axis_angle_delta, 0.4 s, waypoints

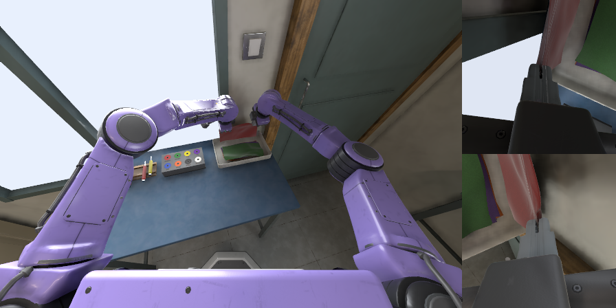R 737 -124 129, 46 11 -88, 86 22 47, 2. L 696 40 127, 45 11 -88, -86 -21 -47, 2. Base. Head 0 52. Camera 125 0 652, 62 0 -79, 0 -100 0

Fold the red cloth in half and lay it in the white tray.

right position: -0.1 -0.1 -0.2; rotation: -0.70 -0.60 -0.40 0.1; gripper: 0.1
left position: -0.1 0.0 -0.3; rotation: 0.74 -0.11 0.66 0.1; gripper: 0.1
base: 0.0 0.0 0.0
head: -0.2 0.1
